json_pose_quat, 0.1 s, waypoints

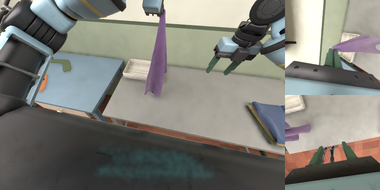R 486 -227 373, 9 0 -100, 0 -100 0, 60. L 573 48 545, 81 -13 -57, -56 9 -82, 4. Base. Head 12 52. Camera 100 16 625, 60 13 -79, 21 -98 0
{"right": {"position": [0.486, -0.227, 0.373], "rotation": [0.001, -0.999, -0.002, -0.044], "gripper": 0.060}, "left": {"position": [0.573, 0.048, 0.545], "rotation": [0.300, -0.577, 0.673, -0.352], "gripper": 0.004}, "base": [0.000, 0.000, 0.000], "head": [0.208, 0.908]}

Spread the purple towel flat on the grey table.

{"right": {"position": [0.485, -0.227, 0.374], "rotation": [0.001, -0.999, -0.005, -0.043]}, "left": {"position": [0.572, 0.049, 0.546], "rotation": [0.301, -0.575, 0.674, -0.354], "gripper": 0.000}, "head": [0.190, 0.908]}
